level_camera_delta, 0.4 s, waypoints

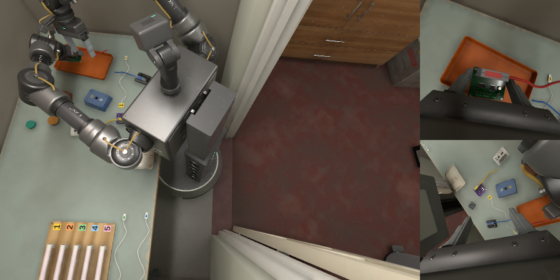R -438 806 614, 11 95 -30, -90 23 38, 81. L -614 1045 777, 0 86 52, 100 -2 4, 74. Base. Camera 1142, 8 95 30, 100 -8 0

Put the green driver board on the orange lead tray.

R500500499 L495530513499498501490 B500500500
